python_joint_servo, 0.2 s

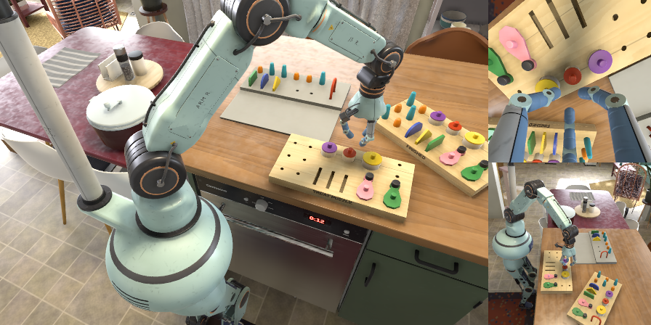R joints 42 34 88 2 56 -76, 414 -370 1031, -1 -1 -100, 84 54 -1, 32, tips 0 -24 147, 21 12 146, -21 12 146. Torso joints 321. Base. Camera -344 -430 1690, 59 35 -73, 45 -89 -6
arm.servo_j([0.727, 0.590, 1.533, 0.041, 0.973, -1.325])
arm.gripper.move(0.032)
arm.move_thumb(0.000, -0.024, 0.147)
arm.move_index(0.021, 0.012, 0.146)
arm.move_middle(-0.021, 0.012, 0.146)
torso.move(0.321)
base.move(0.000, 0.000, 0.000)

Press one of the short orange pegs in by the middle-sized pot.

arm.servo_j([0.640, 0.596, 1.517, 0.053, 0.945, -1.328])
arm.gripper.move(0.033)
arm.move_thumb(0.000, -0.025, 0.146)
arm.move_index(0.021, 0.012, 0.147)
arm.move_middle(-0.021, 0.012, 0.147)
